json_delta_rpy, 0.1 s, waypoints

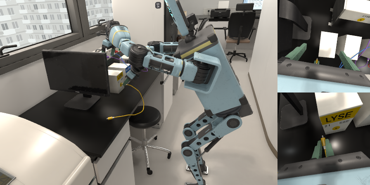R 547 102 942, 63 -4 -77, -9 -100 -2, 13. L 666 70 1122, 33 -7 -94, -18 -98 0, 110. Base. Camera 97 1281 1504, 26 -85 -45, -96 -26 -6

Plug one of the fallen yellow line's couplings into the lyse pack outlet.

{"right": {"position": {"x": 0.1, "y": 0.3, "z": 0.1}, "rotation": {"roll": -0.3, "pitch": -0.1, "yaw": -0.7}, "grip": 0.00}, "left": {"position": {"x": 10.6, "y": -19.4, "z": -48.9}, "rotation": {"roll": -0.1, "pitch": 0.1, "yaw": 0.3}}, "base": {"forward": 0.0, "left": -0.1, "turn_left": 0.0}}
